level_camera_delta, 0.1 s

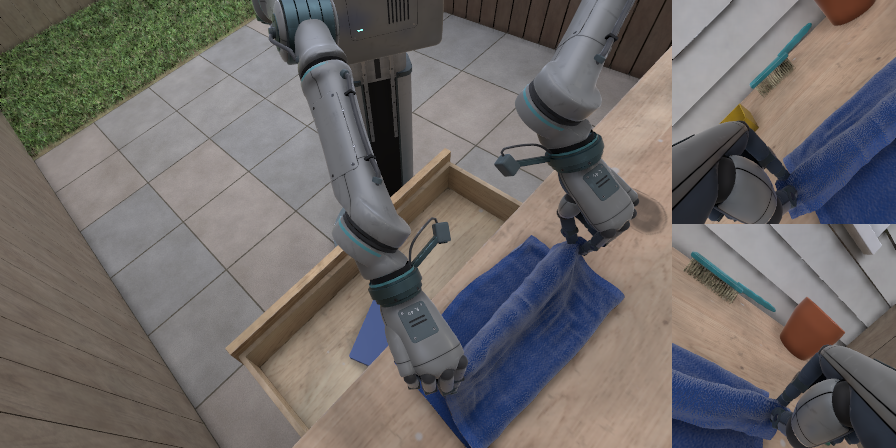R 46 564 126, 11 96 -27, 38 -29 -88, 0, tips 16 45 121, 16 61 122, 7 33 71, -8 29 64, -17 32 56. L 262 563 308, 1 100 -1, -57 1 82, 0, tips 16 -44 120, 16 -60 122, 7 -33 70, -8 -29 64, -17 -31 57. Camera 799, -14 82 56, 99 17 0

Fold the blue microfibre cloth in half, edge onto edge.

R484511518515500507500t502520490i503479493m500499499r500500499l501500501 L484510518500500500500t502484491i503515495m500500500r500500499l500500501
